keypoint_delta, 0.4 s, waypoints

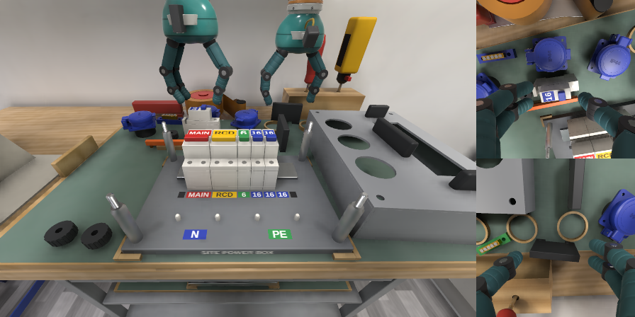R 117 134 413, 0 100 0, -100 0 -2, 81, tips 0 -50 146, 12 48 147, -12 49 147. L -76 113 354, 0 100 0, 96 0 -27, 55, tips 0 36 145, 12 -35 147, -12 -36 147. Base. Head 0 37. Camera 216, 0 60 80, 100 0 0

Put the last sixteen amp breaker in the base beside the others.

R500500500505501500496501499t500500500i500500500m500500500 L499527499495499502507499498t500497500i500503500m500503500 B500500500 E500499
